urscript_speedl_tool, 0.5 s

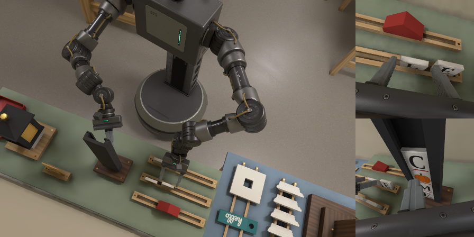R -199 1041 338, 15 49 -86, -99 5 -14, 0. L 49 1159 222, -24 73 -64, -94 0 35, 68. Base. Camera 1227, 7 91 41, 100 -7 0

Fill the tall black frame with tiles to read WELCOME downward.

speedl(in_tool([0.000, 0.000, 0.000, 0.00, 0.00, 0.00]), a=5) # right
rq_move(255) # right
speedl(in_tool([-0.007, 0.000, 0.044, 0.00, 0.00, 0.00]), a=5) # left
rq_move(97) # left
set_base([0.000, 0.000, 0.000])
